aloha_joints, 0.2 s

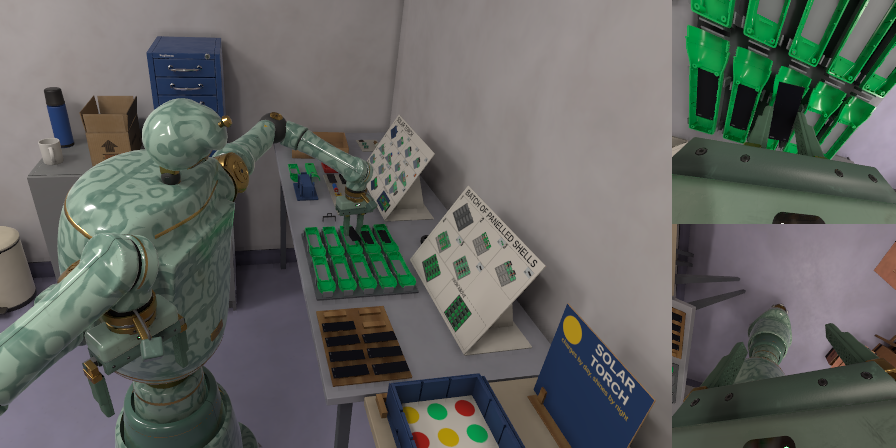R joints 118 93 -63 139 -127 164 -173, 237 -363 317, 1 1 -100, -43 -90 -1, 110. L joints 33 97 -43 103 117 -84 -23, 362 541 79, 0 0 -100, -83 -56 0, 31. Torso joints 296. Base. Camera 601 -789 895, -19 84 -51, 97 25 6
[0.583, 1.690, -0.743, 1.796, 2.039, -1.472, -0.404, 0.28, 2.063, 1.625, -1.097, 2.435, -2.217, 2.865, -3.020, 1.00, 0.296, 0.000, 0.000, 0.000]

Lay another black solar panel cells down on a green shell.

[0.580, 1.734, -0.808, 1.742, 2.049, -1.387, -0.650, 0.23, 2.062, 1.624, -1.097, 2.435, -2.219, 2.867, -3.020, 1.00, 0.296, 0.000, 0.000, 0.000]
